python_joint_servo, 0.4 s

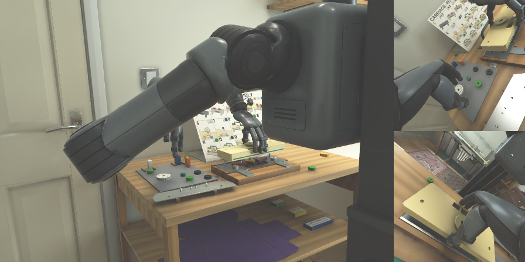R joints 72 46 -73 87 114 -105 -125, 503 -147 91, 0 0 -100, -100 -2 0, 83, tips 18 -2 124, 28 97 125, 6 98 125, -17 98 121. L joints 15 58 -27 133 45 -69 26, 501 164 124, 1 0 -100, -86 51 -1, 45, tips 16 -16 124, 26 -77 125, 6 -78 125, -13 -40 66. Torso joints 677. Base. Camera -366 546 356, 87 -46 -18, -47 -88 -4
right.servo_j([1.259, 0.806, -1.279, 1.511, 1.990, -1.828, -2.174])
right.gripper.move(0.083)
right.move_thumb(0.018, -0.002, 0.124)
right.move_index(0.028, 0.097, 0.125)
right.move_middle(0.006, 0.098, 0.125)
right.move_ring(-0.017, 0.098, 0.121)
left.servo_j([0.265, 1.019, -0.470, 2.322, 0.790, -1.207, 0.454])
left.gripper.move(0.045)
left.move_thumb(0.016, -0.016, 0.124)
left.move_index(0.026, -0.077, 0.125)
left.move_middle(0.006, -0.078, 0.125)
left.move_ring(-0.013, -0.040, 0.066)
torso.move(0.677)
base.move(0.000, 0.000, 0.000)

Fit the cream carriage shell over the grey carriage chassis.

right.servo_j([1.248, 0.796, -1.284, 1.501, 1.976, -1.819, -2.182])
right.gripper.move(0.068)
right.move_thumb(0.019, 0.033, 0.123)
right.move_index(0.027, 0.077, 0.126)
right.move_middle(0.006, 0.088, 0.125)
right.move_ring(-0.017, 0.094, 0.121)
left.move_thumb(0.017, -0.016, 0.124)
left.move_index(0.026, -0.077, 0.124)
left.move_middle(0.006, -0.077, 0.125)
